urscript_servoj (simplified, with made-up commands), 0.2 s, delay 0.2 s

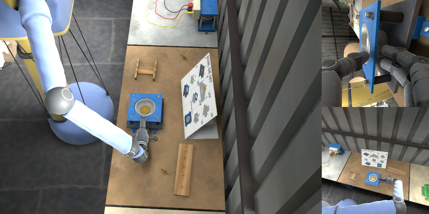R joints 64 72 -115 70 -14 77 -153, 584 -594 87, 5 94 -33, -1 -33 -94, 22, tips 0 -23 176, 15 22 178, -15 21 178. Torso joints 928. Base. Camera 677 -1592 1811, 0 54 -84, 100 -1 -1
servoj([1.1222, 1.2601, -2.0090, 1.2138, -0.2391, 1.3466, -2.6622])
rq_move(218)
set_thumb([0.000, -0.023, 0.176])
set_index([0.015, 0.022, 0.178])
set_middle([-0.015, 0.021, 0.178])
set_torso([0.928])
set_base([0.000, 0.000, 0.0000])

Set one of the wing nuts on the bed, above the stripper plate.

servoj([1.2096, 1.3104, -2.0826, 1.2315, -0.2743, 1.2892, -2.6707])
set_thumb([0.000, -0.024, 0.176])
set_base([0.000, 0.000, -0.0008])
